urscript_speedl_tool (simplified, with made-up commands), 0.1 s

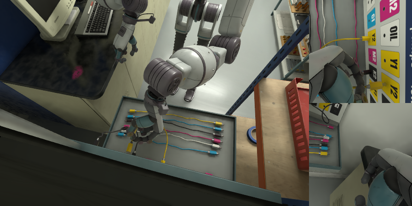R -179 576 572, -3 100 2, -70 -1 -72, 17, tips 24 32 133, 25 84 136, 9 54 93. L -119 531 143, -81 42 -40, -49 -86 9, 0, tips 27 -49 135, 31 -65 136, 9 -56 78. Base. Camera 1539, -7 88 46, 100 7 0

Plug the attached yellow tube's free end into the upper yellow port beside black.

right: speedl(in_tool([0.000, 0.000, 0.000, 0.00, 0.00, 0.00]), a=5)
right: rq_move(218)
right: set_thumb([0.000, 0.000, 0.000])
right: set_index([0.000, 0.000, 0.000])
right: set_middle([0.000, 0.000, 0.000])
left: speedl(in_tool([0.000, -0.001, 0.013, 0.00, 0.00, 0.00]), a=5)
left: rq_move(255)
left: set_thumb([0.000, 0.000, 0.000])
left: set_index([0.000, 0.000, 0.000])
left: set_middle([0.000, 0.000, 0.000])
set_base([0.000, 0.000, 0.00])
